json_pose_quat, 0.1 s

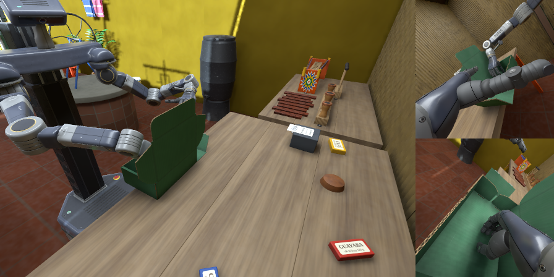R 634 -39 797, 0 0 -100, 7 100 0, 25, tips 16 26 124, 21 65 125, 4 68 125, -12 69 121, -27 72 109. L 545 257 893, 26 -48 -84, -36 76 -55, 96, tips 122 -1 31, 26 -143 98, 4 -153 102, -18 -145 97, -38 -123 84. Base. Camera 1078 -469 1334, -41 74 -53, 87 49 1
{"right": {"position": [0.634, -0.039, 0.797], "rotation": [0.000, 0.034, 0.999, -0.002], "gripper": 0.025, "thumb": [0.016, 0.026, 0.124], "index": [0.021, 0.065, 0.125], "middle": [0.004, 0.068, 0.125], "ring": [-0.012, 0.069, 0.121], "little": [-0.027, 0.072, 0.109]}, "left": {"position": [0.545, 0.257, 0.893], "rotation": [0.075, -0.216, 0.934, -0.274], "gripper": 0.096, "thumb": [0.122, -0.001, 0.031], "index": [0.026, -0.143, 0.098], "middle": [0.004, -0.153, 0.102], "ring": [-0.018, -0.145, 0.097], "little": [-0.038, -0.123, 0.084]}, "base": [0.000, 0.000, 0.000]}

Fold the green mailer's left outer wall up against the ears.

{"right": {"position": [0.633, -0.040, 0.786], "rotation": [-0.001, 0.033, 0.999, 0.000], "gripper": 0.027, "thumb": [0.015, 0.027, 0.125], "index": [0.021, 0.068, 0.125], "ring": [-0.013, 0.069, 0.121], "little": [-0.028, 0.072, 0.109]}, "left": {"position": [0.547, 0.255, 0.897], "rotation": [0.087, -0.239, 0.908, -0.333], "thumb": [0.122, 0.000, 0.031], "index": [0.027, -0.146, 0.094], "little": [-0.038, -0.123, 0.085]}}
